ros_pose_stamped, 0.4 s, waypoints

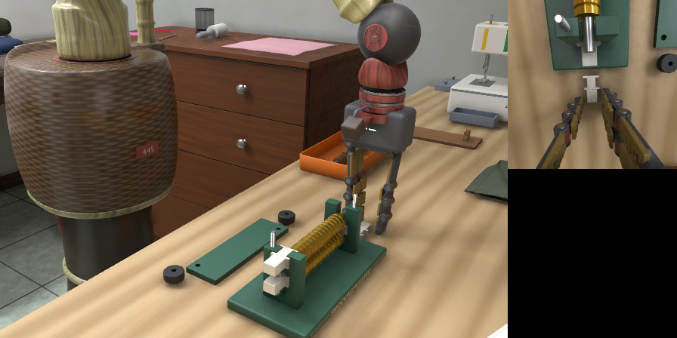R 740 16 22, 0 0 -100, -100 -9 0, 30. Camera 1055 -620 383, -61 70 -38, 75 66 1
pose: {position: {x: 0.7403, y: 0.0162, z: 0.0220}, orientation: {x: 0.738, y: -0.675, z: -0.001, w: 0.001}}
gripper: {position: 0.0298}

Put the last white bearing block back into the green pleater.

pose: {position: {x: 0.7399, y: 0.0158, z: 0.0225}, orientation: {x: 0.738, y: -0.675, z: -0.001, w: 0.004}}
gripper: {position: 0.0088}
